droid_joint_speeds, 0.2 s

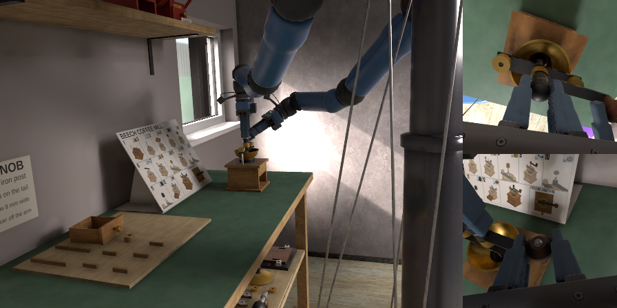R joints 6 44 45 59 -77 96, 740 -94 1001, 29 81 -50, 94 -34 0, 29. L joints -22 55 45 0 -100 -111, 675 -19 1010, 1 0 -100, 73 -68 0, 24. Torso joints 725. Base. Camera -627 824 1219, 85 -50 -18, -52 -85 -6

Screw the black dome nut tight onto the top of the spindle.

[0.00, 0.00, 0.00, 0.00, 0.00, 0.00, 0.51, 0.00, 0.00, 0.00, 0.00, 0.00, 0.00, 0.64, 0.000, 0.000, 0.000, 0.00]
